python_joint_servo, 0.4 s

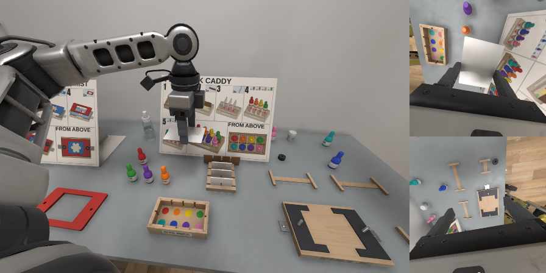R joints 136 33 -127 74 -52 94 -87, 493 -240 265, 0 0 -100, -89 -46 0, 110. L joints 116 57 -99 110 107 -98 -18, 398 249 171, 0 1 -100, 94 33 0, 73. Torso joints 328. Base. Head 29 35. Camera 117 42 397, 72 39 -58, 48 -88 0
right.servo_j([2.379, 0.573, -2.208, 1.292, -0.913, 1.645, -1.525])
right.gripper.move(0.110)
left.servo_j([2.019, 1.001, -1.720, 1.920, 1.870, -1.713, -0.314])
left.gripper.move(0.073)
torso.move(0.328)
base.move(0.000, 0.000, 0.000)
head.move(0.500, 0.618)

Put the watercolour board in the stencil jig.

right.servo_j([2.380, 0.572, -2.207, 1.288, -0.912, 1.648, -1.527])
left.servo_j([1.979, 0.721, -1.710, 1.899, 1.905, -1.599, -0.047])
left.gripper.move(0.063)
torso.move(0.327)
